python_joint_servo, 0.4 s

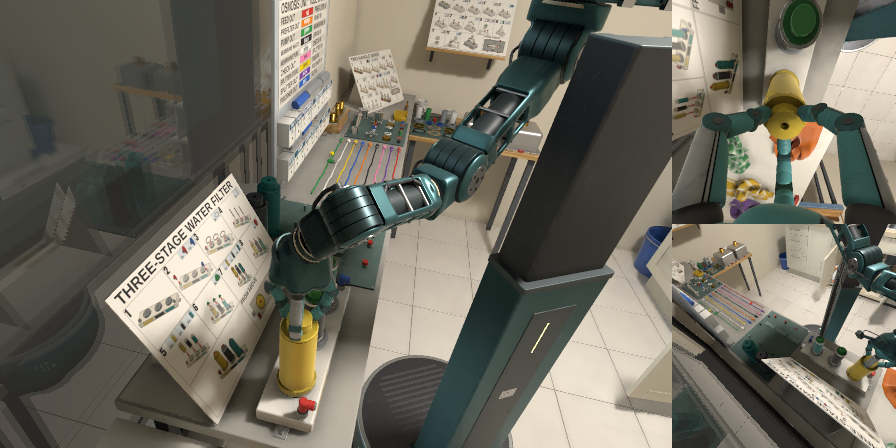R joints -118 55 46 -39 -92 -105, -133 541 197, -1 0 -100, -78 -63 0, 36, tips 0 -26 152, 23 13 152, -23 13 152. Torso joints 789. Base. Camera -564 664 697, 77 -30 -56, -31 -95 9
arm.servo_j([-2.065, 0.963, 0.801, -0.679, -1.600, -1.836])
arm.gripper.move(0.036)
arm.move_thumb(0.000, -0.026, 0.152)
arm.move_index(0.023, 0.013, 0.152)
arm.move_middle(-0.023, 0.013, 0.152)
torso.move(0.789)
base.move(0.000, 0.000, 0.000)

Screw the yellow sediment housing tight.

arm.servo_j([-2.069, 1.069, 0.572, -0.700, -1.650, -1.592])
arm.gripper.move(0.045)
arm.move_thumb(0.000, -0.032, 0.152)
arm.move_index(0.028, 0.016, 0.152)
arm.move_middle(-0.028, 0.016, 0.152)
